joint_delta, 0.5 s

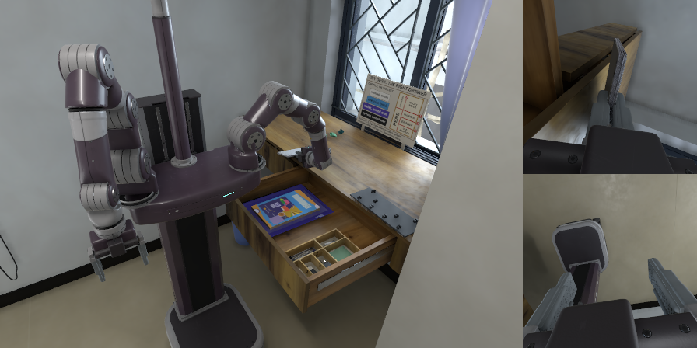R joints 24 -5 29 135 0 20 -24, 255 -275 1066, 1 -1 -100, 0 -100 1, 94. L joints 94 49 60 51 84 -68 69, -176 602 941, -93 14 -33, -32 6 95, 8. Torso joints 819. Base. Camera 915 -252 1696, -73 43 -54, 51 86 -1

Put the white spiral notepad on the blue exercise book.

R500500500500501500499500 L411217578730626525517492 B500500500
